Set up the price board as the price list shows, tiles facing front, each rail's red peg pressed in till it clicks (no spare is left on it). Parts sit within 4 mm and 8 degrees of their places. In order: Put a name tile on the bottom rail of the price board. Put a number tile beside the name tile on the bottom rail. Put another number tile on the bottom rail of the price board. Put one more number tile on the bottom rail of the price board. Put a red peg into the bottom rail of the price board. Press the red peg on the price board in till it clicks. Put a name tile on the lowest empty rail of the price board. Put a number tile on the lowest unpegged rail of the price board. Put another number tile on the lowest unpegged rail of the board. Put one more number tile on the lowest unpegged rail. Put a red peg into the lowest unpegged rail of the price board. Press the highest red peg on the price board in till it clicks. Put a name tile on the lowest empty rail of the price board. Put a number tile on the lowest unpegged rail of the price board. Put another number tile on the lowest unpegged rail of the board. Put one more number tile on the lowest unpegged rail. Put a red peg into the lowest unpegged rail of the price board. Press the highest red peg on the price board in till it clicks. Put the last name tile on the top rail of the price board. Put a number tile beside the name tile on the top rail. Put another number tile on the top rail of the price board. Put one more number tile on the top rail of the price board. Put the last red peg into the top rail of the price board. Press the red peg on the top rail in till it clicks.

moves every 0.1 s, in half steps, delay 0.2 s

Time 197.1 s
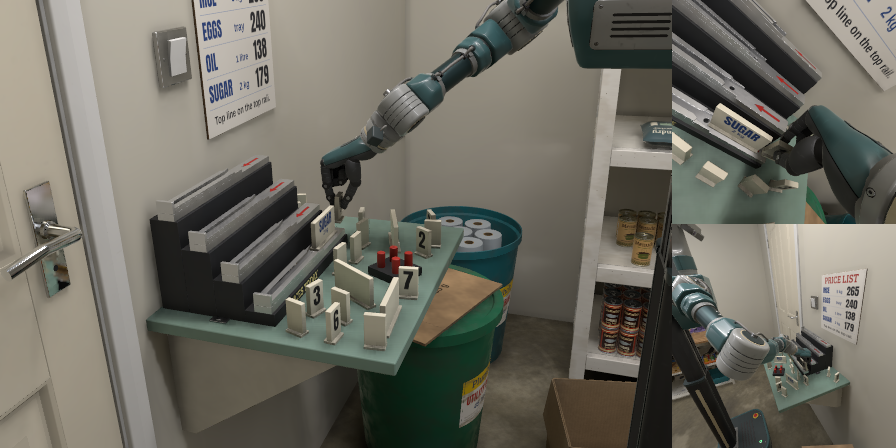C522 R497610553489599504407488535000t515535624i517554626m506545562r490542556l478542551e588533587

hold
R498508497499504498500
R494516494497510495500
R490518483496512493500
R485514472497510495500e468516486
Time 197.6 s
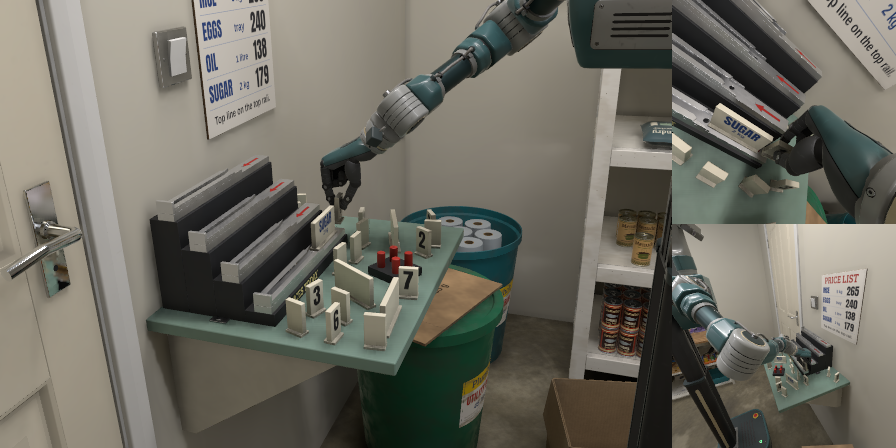C522 R496611553489599504408489537000t515535624i517554626m506545562r490542556l478542551e587534586

R482508459
R483502452
R483498449
R483498449
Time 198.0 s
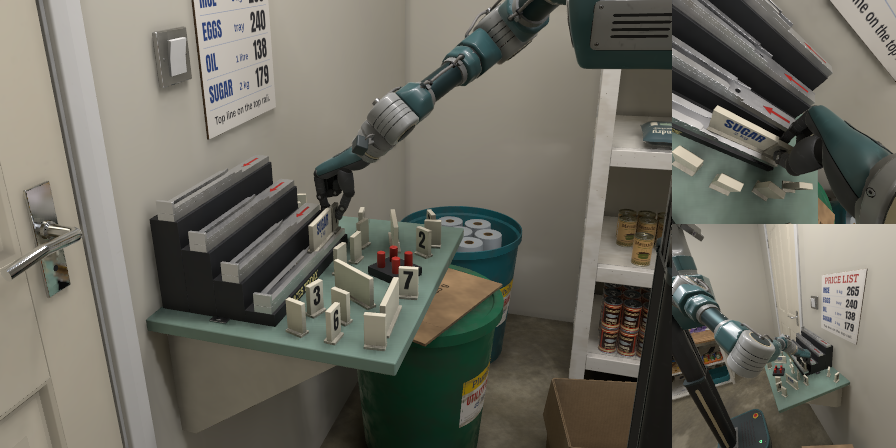C522 R493614547493600502410492542000t515535624i517554626m506545562r490542556l478542551e580538583

R483498449
R483500449
R483500452e468514478
R484500454
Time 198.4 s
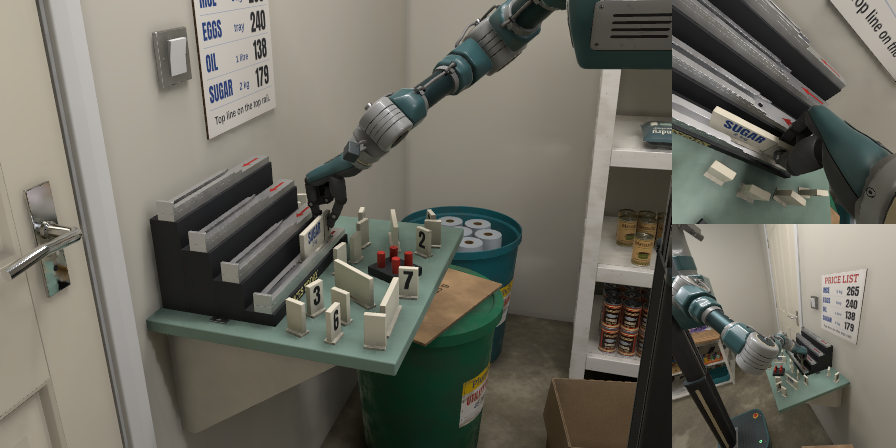C522 R489614537493600502410492542000t515535624i517554626m506545562r490542556l478542551e574543578

R488500465503500498500
R494502478506500499500t503511497r500501500
R498502489
hold
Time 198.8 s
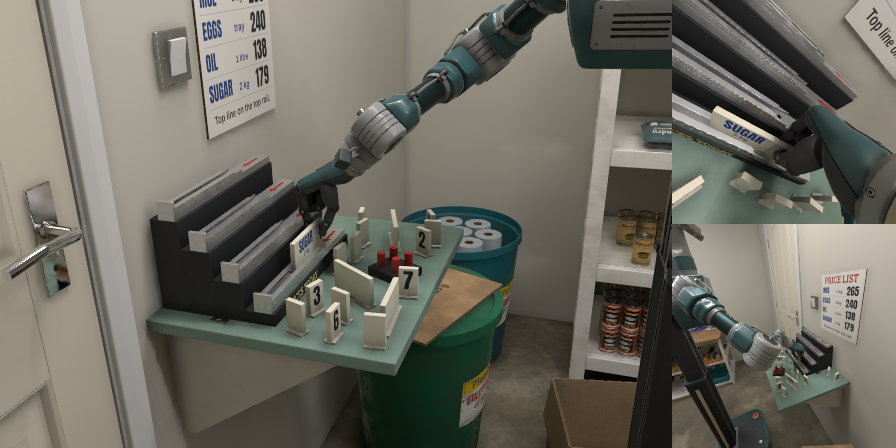C522 R486614529493600504410493542000t515535624i517554626m506545562r490542556l478542551e569546574

hold
R501502495t501505499i500494498
Rt500499500i500499500
Ri500501500
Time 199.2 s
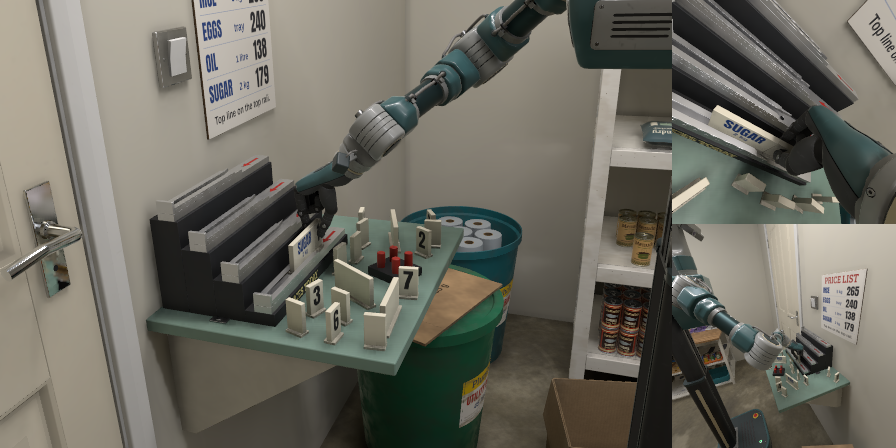C522 R486614528493600505410492542000t516535624i517554626m506545562r490543556l478542551e568546573

Rt500498500i500501500
Rt500498500i500502500
Rt500497500i500503500
R501496497t500492500i499512499m500499504r500498503l500499503
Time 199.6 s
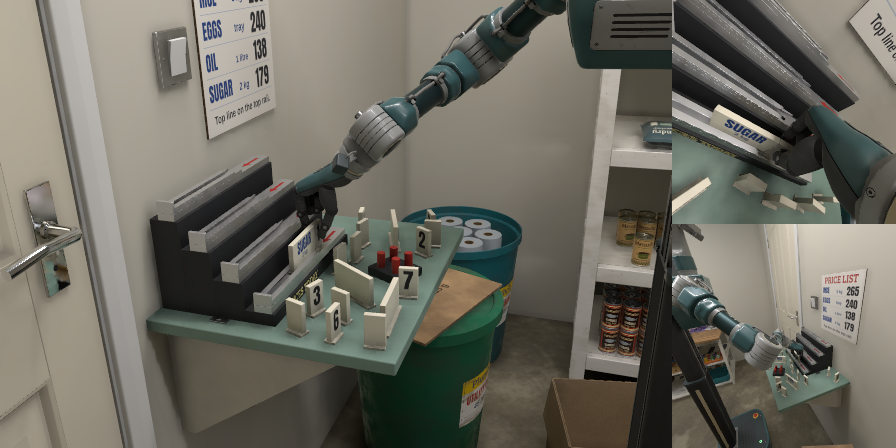C522 R486614528493600505410492542003t515532624i517556626m506545562r490543556l478542551e568546573

R501492497t500488500i499515499m500500505r500497504
R502478499502502499500t500491500m500499508r500498506l501498506
R507464496500506500500t500496500m500500504l501499503
R527452479493526504500i499504500m500500505r500500503l500500503
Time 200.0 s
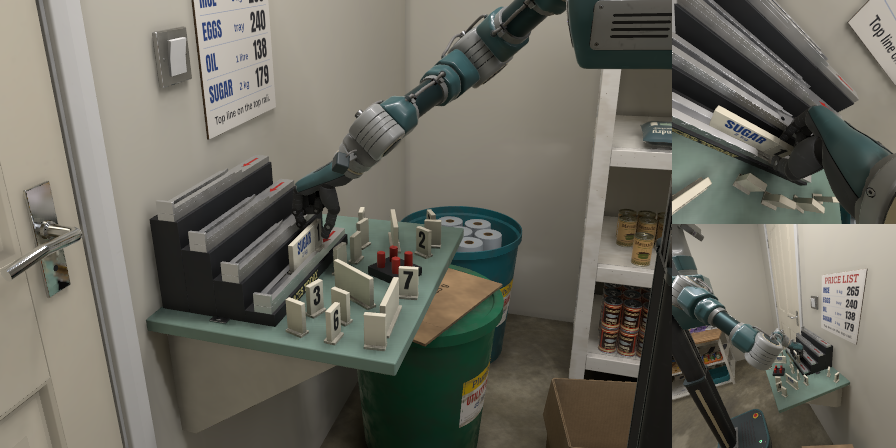C522 R486613528494600505410492542019t515522624i516568625m507545567r490540560l478540554e568546573

R553450456486548508500m500499504r500500502l500500502e505522485
R570456439482566513500i499500500m500499504r500500502e504544465
R578466432484574517500m500500502r500500502e503562444
R583482429485576518500m500500501r500500502l501500501e509574427
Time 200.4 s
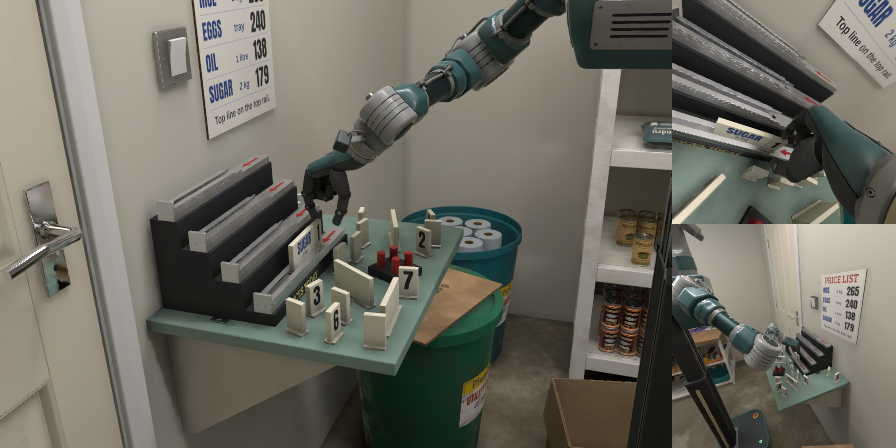C522 R495603521489599499426492567021t515522624i515572625m507543573r490540564l478540558e569550571

R577492427486572520500r500500502e519584411
R553498437489550516500e563602389
R533504466496532509500l500499501e604602378
R526510489500522504500e592570402
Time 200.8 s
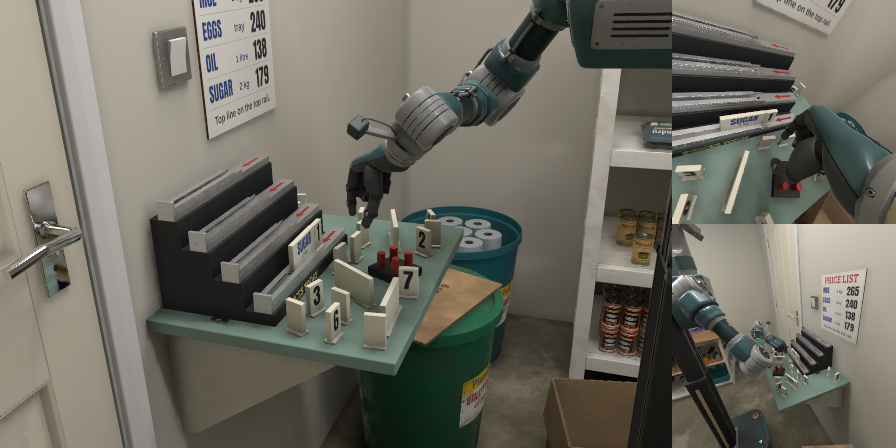C522 R508600507475597497465494593021t515522624i515572625m507543574r490540566l479540559e575567553

R524510493502520503500e555536436
R518506487500518504500e530520456
R516506483499516505500e526518458
R517506482500516507500e530518454
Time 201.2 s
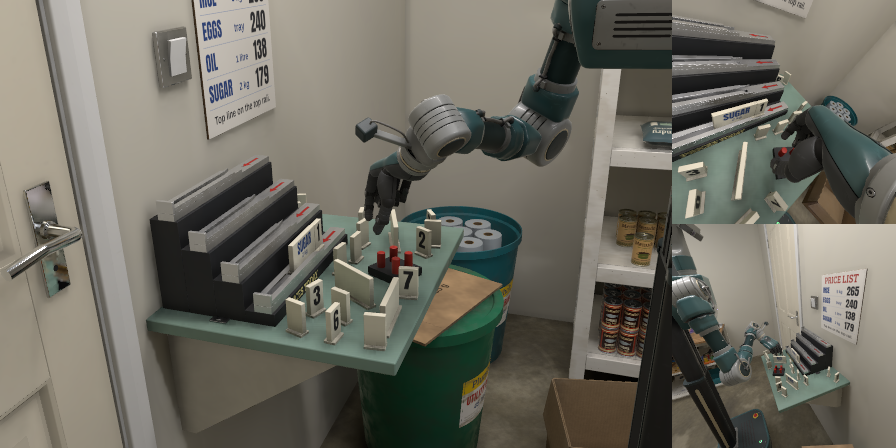C522 R513602506472596500479494598021t515522624i515572625m507543574r490540566l478539560e588577537

R519506481501516506500e532516452
R519504481500516504500e531512451
R532514469499530510500e547516420
R556530450499552517500e572514376
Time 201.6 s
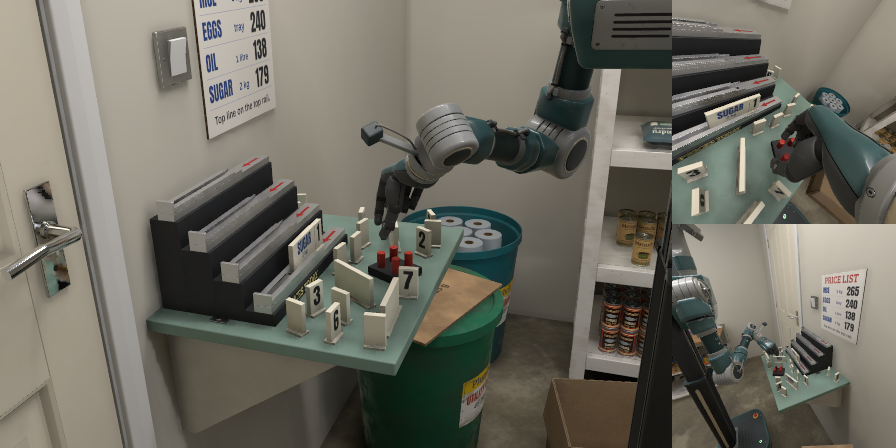C522 R516603502469595503491493599021t515522624i515572625m507543574r490540566l478539560e594580528

R558540446501552518500e573506374
R538540463503534512500e555496410
R515532486500514504500e530496454
R503516498
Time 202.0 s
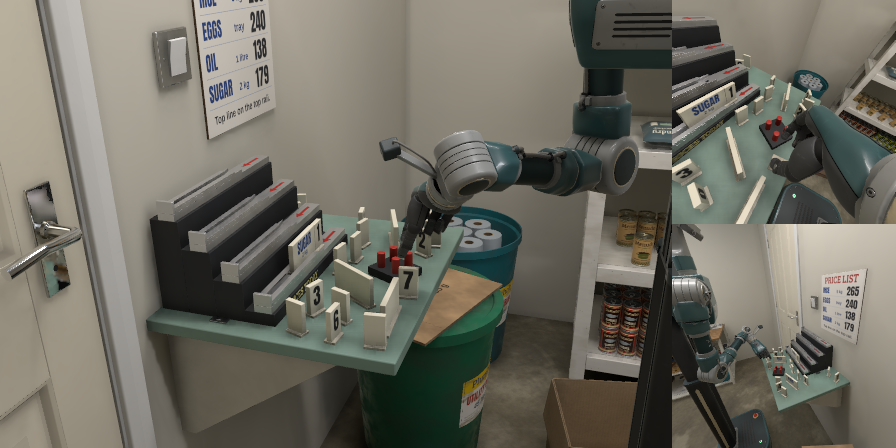C522 R525610494462591514522494597021t515522624i515572625m507543574r490540566l478539560e607582505

R500504500500500500500
hold
hold
R500512500500502500500t500503500i500498500
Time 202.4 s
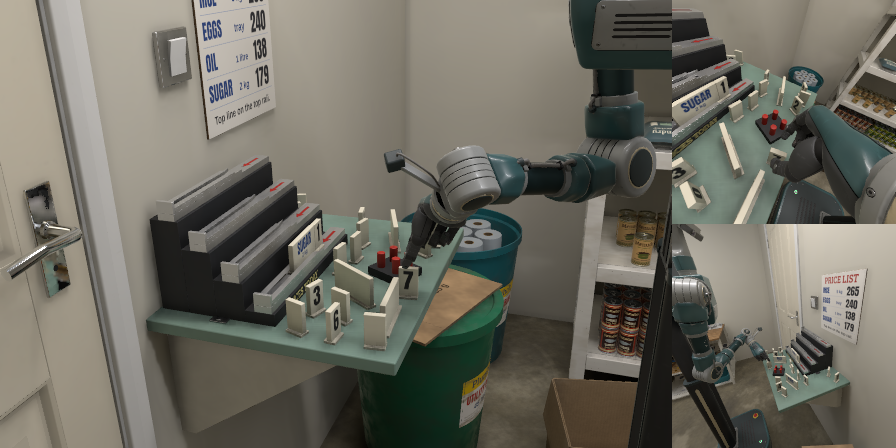C522 R526612494462591515523494597021t515522624i515572625m507543574r490540566l478539560e609581503

R499528503501504502500t500504500i500496500
R499542503501504502500t500504500
R500546500t500504500i500496500
R500538500500502500500t500503500i500496500
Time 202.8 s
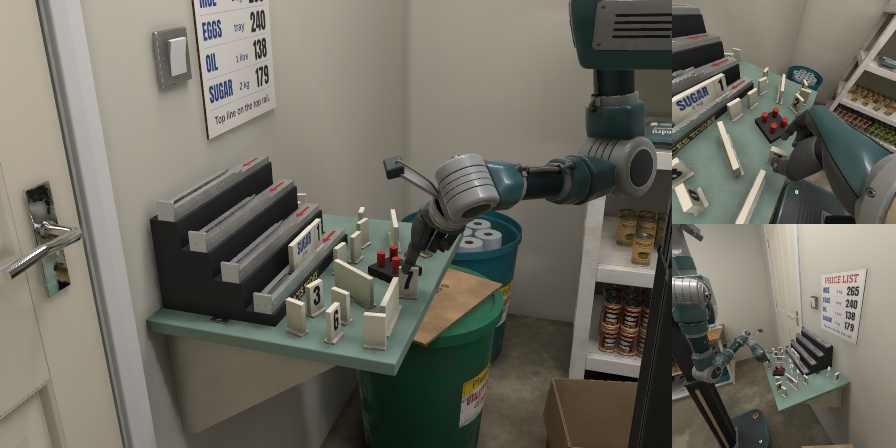C522 R525617495461591516525494597016t515525624i515569625m507543574r490540566l478539560e609581503

R500526500t500503500i500496500
R501512497t499503500i500496500
R501504497t499504500i500496500
Rt500504500i501496500
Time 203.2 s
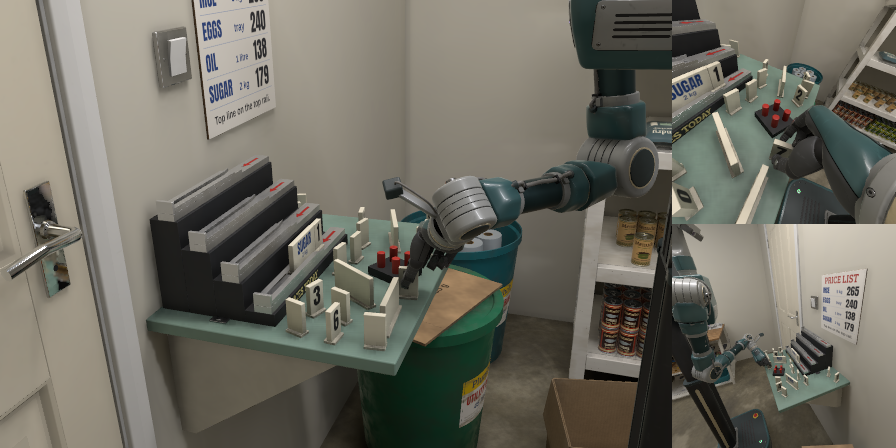C522 R525623495461591516526494596010t515529624i515565625m507543574r490540566l478539560e609581503

Rt500504500i500496500
Rt500504500i500496500
Rt500504500i500496500
Rt500504500i500495500
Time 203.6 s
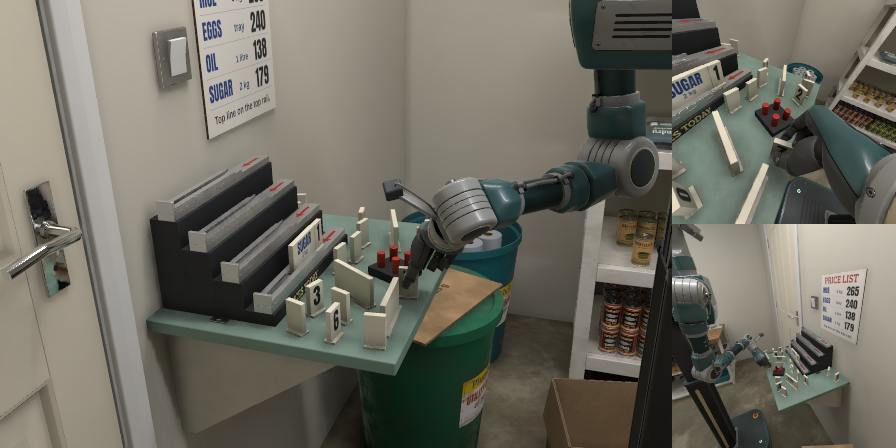C522 R525623495461591516526494596003t515533624i516560625m507543574r490540566l478539560e609581502

R502496499t500504500i500495500
R502480499t500501500i500498500
R498460501502498499500t501504498i501496498r500500499
R490436515502484499500t501508497i501492497m500500497r500500497l501501498e496502533
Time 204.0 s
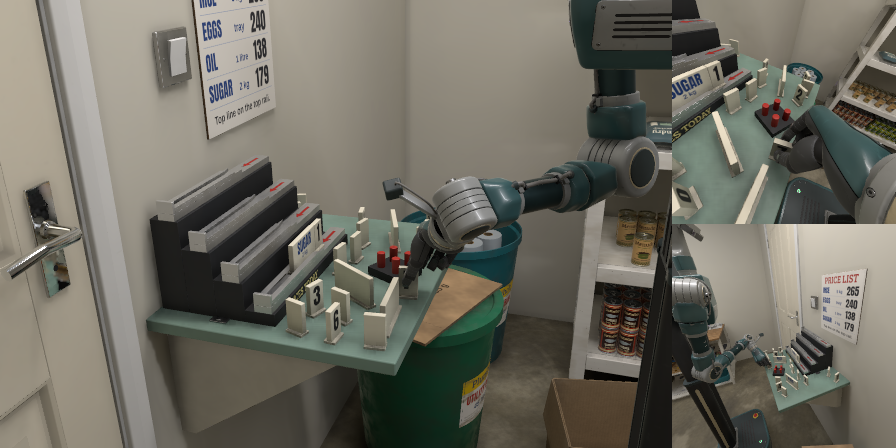C522 R525621495461591516526494596000t515536625i516557626m507543574r490540566l478539560e609581503

R480418536500466500500t501512496i502489496e497502568
R466412560500446500500t501511497m500500497r500500497l501501497e500500608
R457416575500432500500m500500497r500500497e512490619
R451430586503422501500m500500497l501500498e522478632
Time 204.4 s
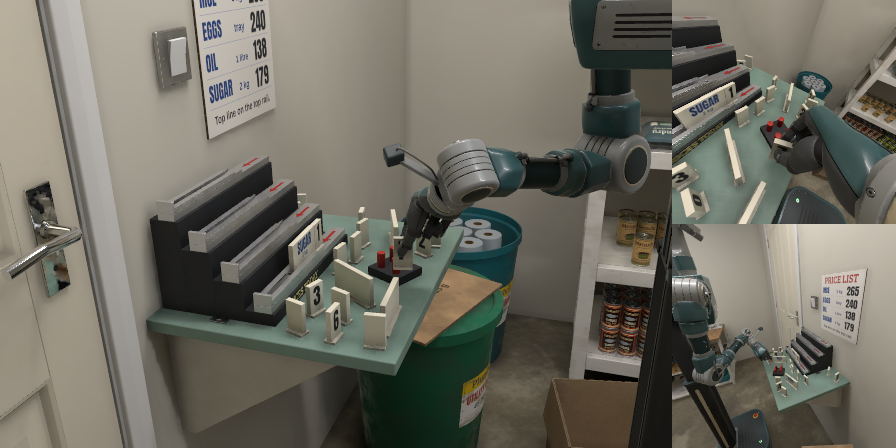C522 R521606501459591508505494600000t515537624i516556625m507544571r490540563l479540557e609581515

R450450587503418501500m500500497r500500497l500500498
R448480588503416501500m500500497l500500498
R445508587501416502500
R444538585500416500500m500500497r500501497l500501498e502388672
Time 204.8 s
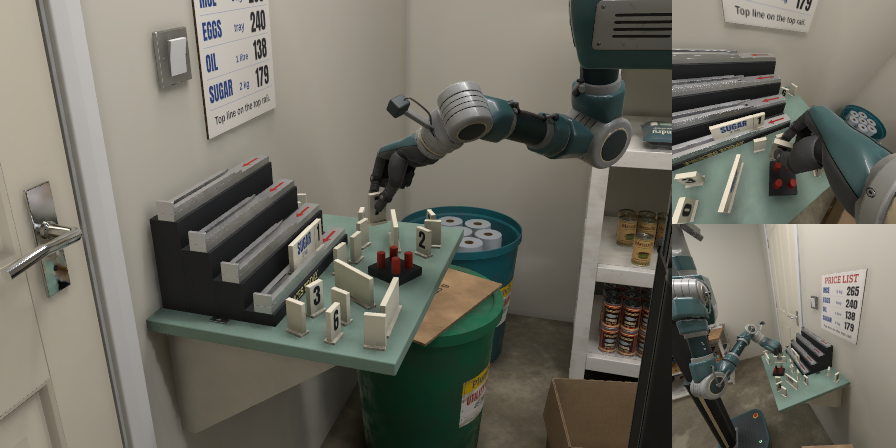C522 R511596518461591486450492586000t515537624i516556625m507544568r490540560l479540555e612574545

R443556584500420500500e483386646
R440558574498436501500m500500497l500501498e463412600
R437550557498456501500e448448557
R444536534498478501500m500501498r500501499l500501498e448482522
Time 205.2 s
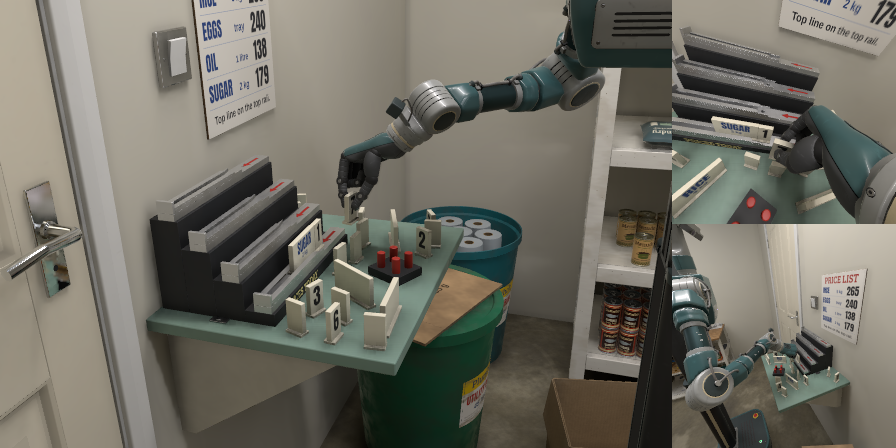C522 R500605534474591468412492547000t515537624i516556625m507544565r490541557l478541553e609554573

R456524515e462500502
R476512503
Rr500501499
hold
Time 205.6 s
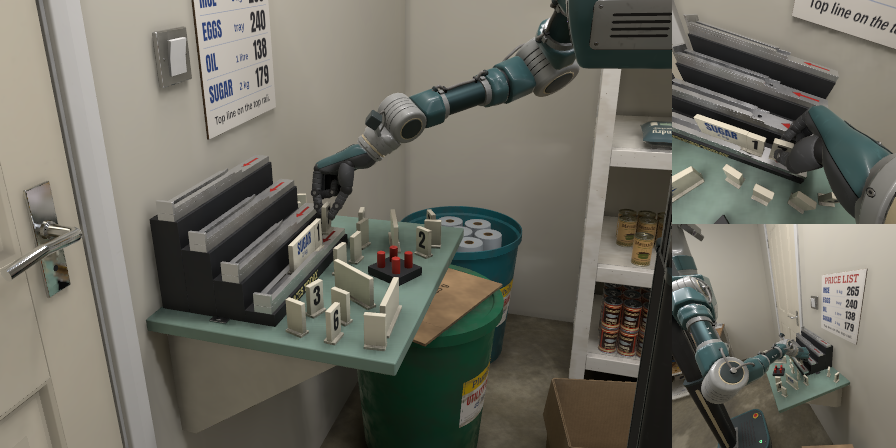C522 R490610539477591465408492538000t515537624i516556625m507545563r490542557l478542551e600552576

hold
hold
hold
R501508495499502498500
R502516492496504498500
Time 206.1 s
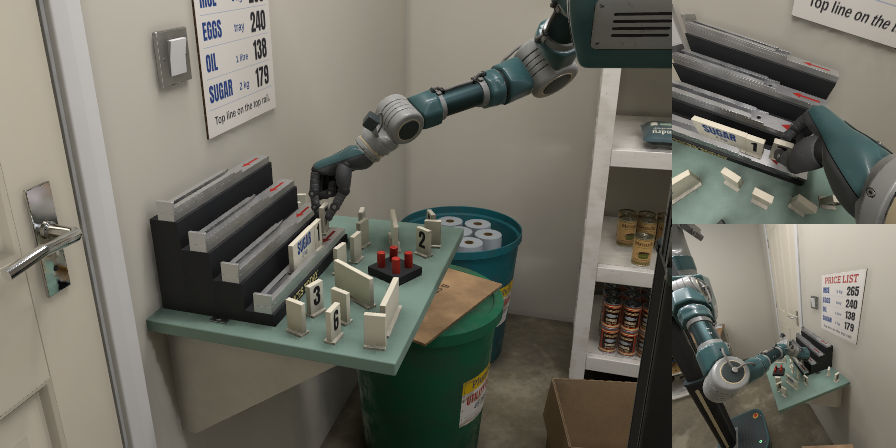C522 R490610539477591465408492539000t515537624i516556625m507545563r490543556l478542551e600552575

R497518480496506498500
R490514469496506498500
R486508457
R485502456
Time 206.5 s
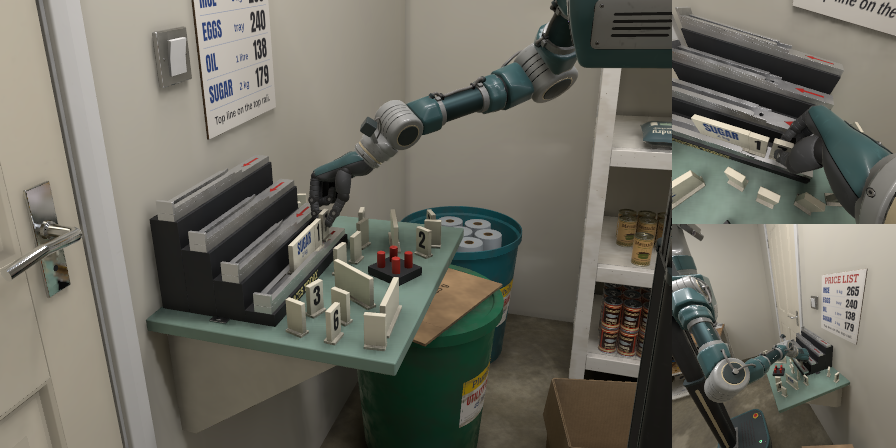C522 R489613535478590463409495542000t515537624i516556625m507545563r490543556l478542551e599556572

R488502465503500498500
R494502478506500499500
R498502489506500499500
hold
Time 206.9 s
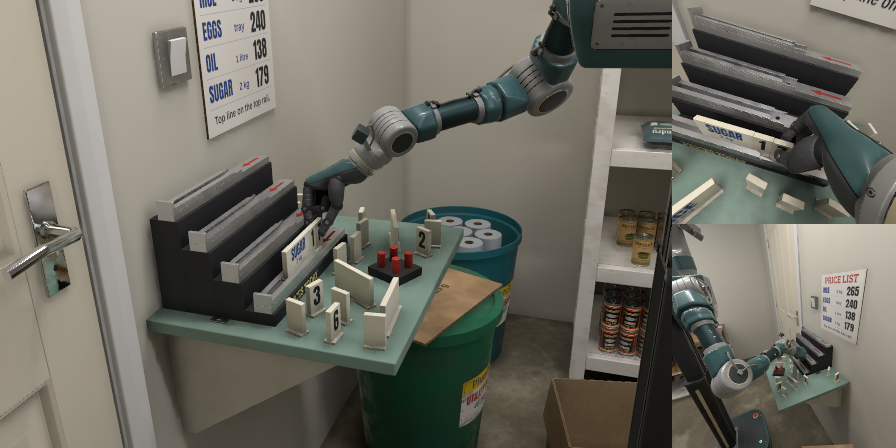C522 R487614529478591465410495542000t515537624i516556625m507545563r490543556l478542551e596560568

hold
Rt502510496
Rt502508497i501492497
R502502496t500503499i500497499
R501502495t500499500i500501500
Rt500499500i500501500
Rt500498500i500502500
